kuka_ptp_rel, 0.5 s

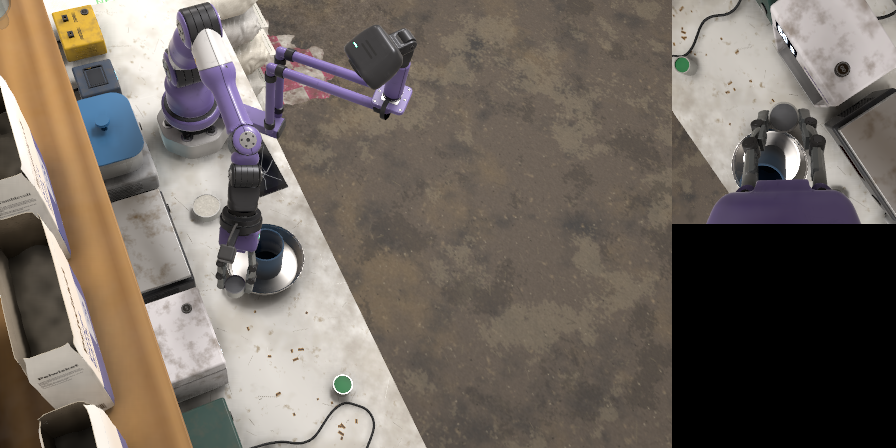R joints -47 23 98 19 32 -160, 343 262 126, 49 12 -86, 24 -97 0, 34. Camera 792 505 1225, -49 -10 -86, -36 93 10

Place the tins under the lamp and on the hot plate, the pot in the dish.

PTP_REL {A1 12.00, A2 -20.36, A3 25.71, A4 -3.69, A5 -6.29, A6 -1.26}
GRIP(0.0)
